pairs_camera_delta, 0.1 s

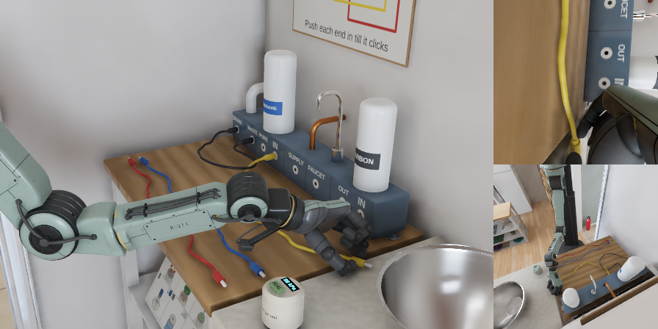R 214 183 1042, 69 72 -10, 52 -40 75, 12, tips 22 34 129, 23 78 130, 8 53 89, -13 49 79. Base. Camera 1465, 0 -91 -41

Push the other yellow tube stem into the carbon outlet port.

position x=+0 y=+5 z=+2 rotation rx=-0.1 ry=-0.1 rz=-0.1 grip=-1 thumb thumb_x=+0 thumb_y=+0 thumb_z=+0 index index_x=+0 index_y=-1 index_z=+0 middle middle_x=+0 middle_y=+0 middle_z=+0 ring ring_x=+0 ring_y=+0 ring_z=-1 | base forward=+0 left=+0 turn_left=+0.0
